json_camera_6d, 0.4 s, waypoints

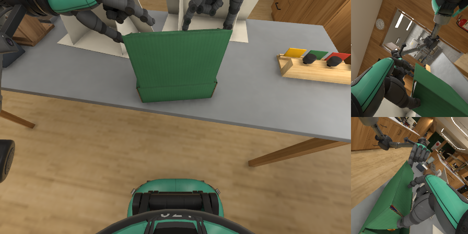R 67 -207 308, -27 47 84, -96 -9 -26, 55, tips 13 -6 124, 22 92 127, 6 35 72, -10 34 66, -20 35 59. L -85 -181 277, 68 13 72, -73 10 68, 47, tips 13 -2 124, 21 -93 126, 6 -36 72, -9 -33 66, -20 -35 59. Base. Head 0 47. Camera 394, 0 -46 -89
{"right": {"position": [0.067, -0.207, 0.308], "rotation": [0.052, 0.876, -0.479, -0.962, -0.085, -0.260], "gripper": 0.055, "thumb": [0.013, -0.006, 0.124], "index": [0.022, 0.092, 0.127], "middle": [0.006, 0.035, 0.072], "ring": [-0.010, 0.034, 0.066], "little": [-0.020, 0.035, 0.059]}, "left": {"position": [-0.085, -0.181, 0.277], "rotation": [-0.014, 0.986, -0.168, -0.729, 0.105, 0.677], "gripper": 0.047, "thumb": [0.013, -0.002, 0.124], "index": [0.021, -0.093, 0.126], "middle": [0.006, -0.036, 0.072], "ring": [-0.009, -0.033, 0.066], "little": [-0.020, -0.035, 0.059]}, "base": [0.000, 0.000, 0.000], "head": [0.001, 0.819]}

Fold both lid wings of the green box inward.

{"right": {"position": [0.066, -0.207, 0.308], "rotation": [0.049, 0.876, -0.479, -0.962, -0.088, -0.260], "gripper": 0.040, "thumb": [0.015, 0.002, 0.125], "index": [0.022, 0.090, 0.127], "middle": [0.006, 0.036, 0.073], "ring": [-0.010, 0.034, 0.066], "little": [-0.020, 0.036, 0.060]}, "left": {"position": [-0.077, -0.166, 0.284], "rotation": [-0.199, 0.978, 0.061, -0.845, -0.203, 0.494], "gripper": 0.044, "thumb": [0.015, -0.004, 0.124], "index": [0.021, -0.093, 0.126], "middle": [0.006, -0.036, 0.073], "ring": [-0.010, -0.033, 0.066], "little": [-0.019, -0.035, 0.059]}, "base": [0.000, 0.000, 0.000], "head": [0.003, 0.818]}
